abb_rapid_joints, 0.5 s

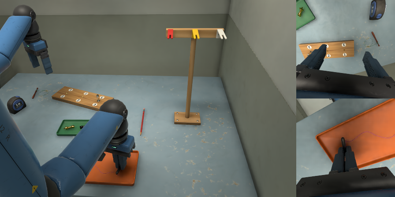R joints -21 -3 90 0 -87 1, 389 -98 32, 0 0 -100, -34 94 1, 7. L joints 29 16 96 0 -113 -29, 469 432 202, 0 0 -100, 0 100 0, 94. Torso joints 789. Base. Camera 63 -500 661, 63 52 -58, 62 -78 -3
T_ROB_R: MoveAbsJ [-20.6,-3.3,90.4,0.3,-87.1,0.7], vmax, fine, tool0;
T_ROB_R: g_MoveTo 7.4;
T_ROB_L: MoveAbsJ [29.1,16.5,96.4,0.0,-112.9,-29.1], vmax, fine, tool0;
T_ROB_L: g_MoveTo 94.0;
Set_torso [788.9];
Set_base [0.0,0.0,0.0];

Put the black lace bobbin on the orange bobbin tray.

T_ROB_R: MoveAbsJ [-20.5,-3.1,87.6,0.2,-84.5,0.5], vmax, fine, tool0;
T_ROB_R: g_MoveTo 5.9;
